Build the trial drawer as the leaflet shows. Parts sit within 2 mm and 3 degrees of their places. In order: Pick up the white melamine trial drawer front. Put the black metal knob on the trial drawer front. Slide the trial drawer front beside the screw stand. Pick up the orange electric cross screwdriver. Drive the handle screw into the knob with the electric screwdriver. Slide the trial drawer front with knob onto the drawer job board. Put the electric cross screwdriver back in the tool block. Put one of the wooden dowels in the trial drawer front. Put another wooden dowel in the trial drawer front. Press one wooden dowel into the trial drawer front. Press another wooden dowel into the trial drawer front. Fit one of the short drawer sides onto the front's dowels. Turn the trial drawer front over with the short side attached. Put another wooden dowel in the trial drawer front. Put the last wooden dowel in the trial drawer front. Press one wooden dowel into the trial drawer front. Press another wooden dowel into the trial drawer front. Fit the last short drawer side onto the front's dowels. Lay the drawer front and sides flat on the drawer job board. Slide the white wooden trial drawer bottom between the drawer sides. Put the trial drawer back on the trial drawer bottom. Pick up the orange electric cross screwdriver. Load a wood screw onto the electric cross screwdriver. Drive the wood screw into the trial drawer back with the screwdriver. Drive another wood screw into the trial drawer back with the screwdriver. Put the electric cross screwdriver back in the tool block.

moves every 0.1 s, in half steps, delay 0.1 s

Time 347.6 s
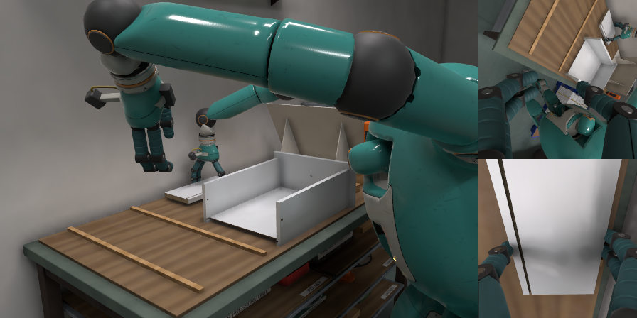C514 R469614616500600499423500564111t500435646i512563647m488563647e536529595 L468538423509577564511436576050t500534645i512467647m488467647e534511369

R503430483499490507500
R504414470497484511500
R506408462500480514500
R506404456500476517500
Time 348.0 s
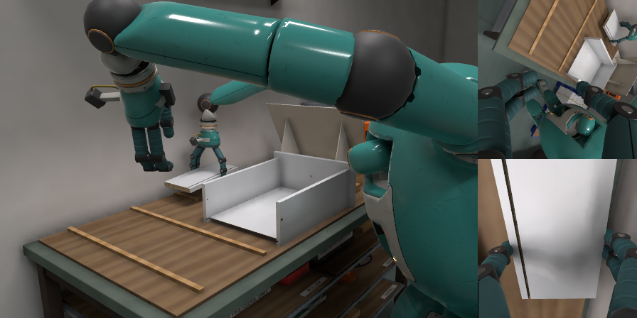C514 R470599613495600499419497558111t500435646i512563647m488563647e543517599 L468538423509576564511436576050t500534645i512467647m488467647e534511369

R508408452499474518500e560452524
R509420442498468523500e564464523
R510434432498464525500e561474523
R514460428498462525500
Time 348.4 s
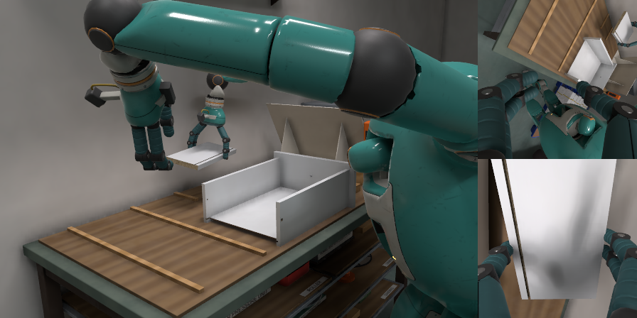C514 R471579601479598497410482540111t500435646i512563647m488563647e557506605 L468537424509576564511435576050t500534645i512467647m488467647e534510369

R509460425496460530500
R513478426498460528500
R513484426498458528500
R511486425498458528500
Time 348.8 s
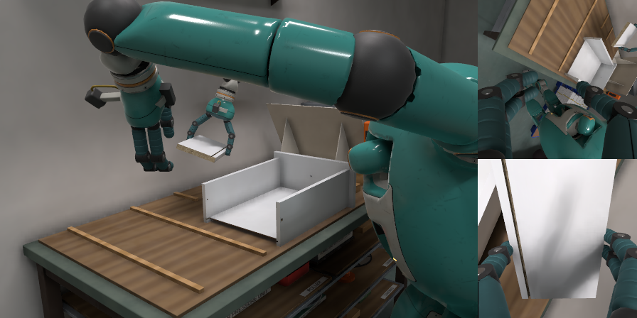C514 R474571585462592488408463513111t500435646i512563647m488563647e568506610 L469538423509577564511436576050t500534645i512467647m488467647e534511369

R510486426498460528500
R512486428499460530500
R512486428499458530500
R510486426496458530500
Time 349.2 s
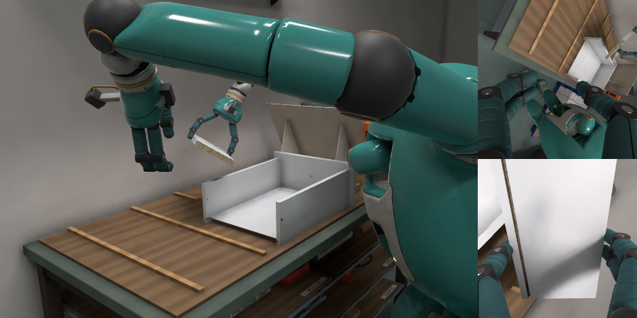C514 R476568568448582474419444484111t500434646i512563647m488563647e574508612 L468538423509576564511436576050t500534645i512467647m488467647e534511369

R512486428498460528500
R512486428498460528500
R509486431496462527500
R505492457497476517500
